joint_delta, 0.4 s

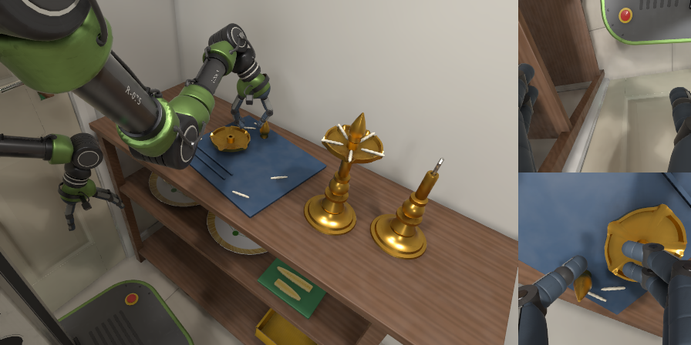R joints -31 27 79 -38 -94 -111, 597 9 935, -1 0 -100, -70 71 1, 34, tips 0 -26 146, 12 25 147, -12 25 147. L joints -11 -35 100 0 -95 0, 159 206 677, 17 -3 -98, -97 17 -17, 126, tips 0 75 145, 12 -74 147, -12 -74 147. Torso joints 674. Base. Camera 31 -569 1466, 55 51 -67, 72 -69 7

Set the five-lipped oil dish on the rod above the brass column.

R431514427485511589499t500500499i500500500m500500500 L499500500500500501500
